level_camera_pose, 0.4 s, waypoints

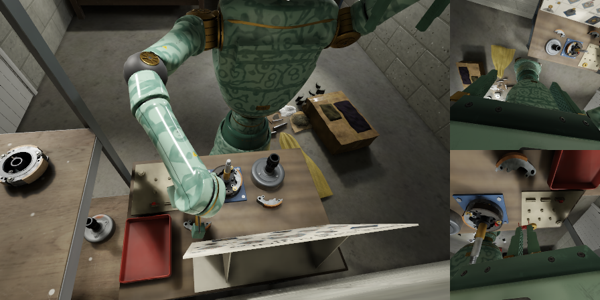R -60 551 246, -18 88 44, -93 0 -37, 10. L 365 205 461, 0 100 -3, -99 -1 -14, 110. Base. Camera 1527, 5 83 56, 100 -6 0
R485638312482588544407500463010 L591551365500600497401499486110 B500500500

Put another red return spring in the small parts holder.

R477654313492588547401499484000
